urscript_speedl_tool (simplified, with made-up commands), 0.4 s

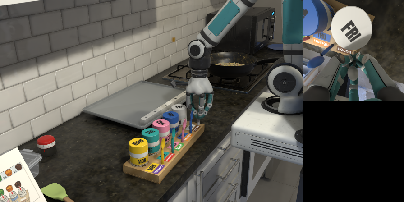R 160 541 1150, -1 100 -7, 91 4 42, 6, tips 0 -9 147, 11 -2 148, 8 10 148, -5 10 149, -8 -1 151. Base. Camera 616, -2 38 92, 100 4 0

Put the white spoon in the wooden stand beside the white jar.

speedl(in_tool([-0.002, 0.001, 0.003, -0.01, -0.02, 0.00]), a=5)
rq_move(240)
set_thumb([0.000, -0.010, 0.004])
set_index([0.010, -0.004, 0.005])
set_middle([0.007, 0.010, 0.005])
set_ring([-0.008, 0.008, 0.003])
set_little([-0.023, -0.005, 0.001])
set_base([0.000, 0.000, 0.000])
